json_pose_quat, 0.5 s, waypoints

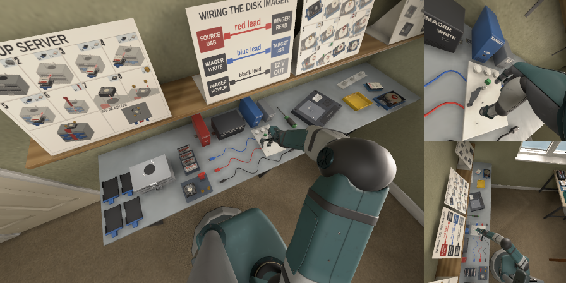R 428 484 66, 4 -1 -100, 58 81 1, 46, tips 15 5 124, 15 88 125, 6 44 74. Base. Head 68 62. Camera -36 233 801, 18 43 -88, 93 -38 0
{"arm": {"position": [0.428, 0.484, 0.066], "rotation": [0.021, 0.305, 0.952, 0.000], "gripper": 0.046, "thumb": [0.015, 0.005, 0.124], "index": [0.015, 0.088, 0.125], "middle": [0.006, 0.044, 0.074]}, "base": [0.000, 0.000, 0.000], "head": [1.186, 1.083]}

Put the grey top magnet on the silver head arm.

{"arm": {"position": [0.425, 0.484, 0.063], "rotation": [0.020, 0.305, 0.952, 0.000]}, "base": [-0.004, 0.000, 0.000], "head": [1.184, 1.082]}
